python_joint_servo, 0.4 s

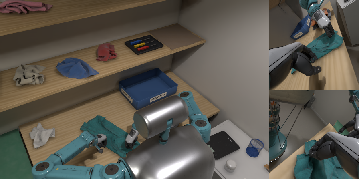R joints 82 35 -105 105 100 -42 -45, 365 -49 37, -3 0 -100, -23 97 0, 0, tips 13 42 124, 21 48 125, 3 50 125. L joints 82 55 -96 121 64 -43 16, 418 130 93, 0 0 -100, -54 84 0, 25, tips 15 -27 124, 21 -67 125, 4 -67 126. Torso joints 338. Base. Camera -402 471 1311, 63 -43 -65, -53 -85 4
right.servo_j([1.430, 0.609, -1.827, 1.824, 1.752, -0.731, -0.780])
right.gripper.move(0.000)
right.move_thumb(0.013, 0.042, 0.124)
right.move_index(0.021, 0.048, 0.125)
right.move_middle(0.003, 0.050, 0.125)
left.servo_j([1.425, 0.952, -1.673, 2.110, 1.123, -0.756, 0.280])
left.gripper.move(0.025)
left.move_thumb(0.015, -0.027, 0.124)
left.move_index(0.021, -0.067, 0.125)
left.move_middle(0.004, -0.067, 0.126)
torso.move(0.338)
base.move(0.000, 0.000, 0.000)

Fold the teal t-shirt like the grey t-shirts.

right.servo_j([1.466, 0.605, -1.777, 1.819, 1.834, -0.806, -0.769])
right.move_thumb(0.019, 0.077, 0.105)
right.move_index(0.018, 0.026, 0.113)
right.move_middle(0.005, 0.037, 0.118)
left.gripper.move(0.024)
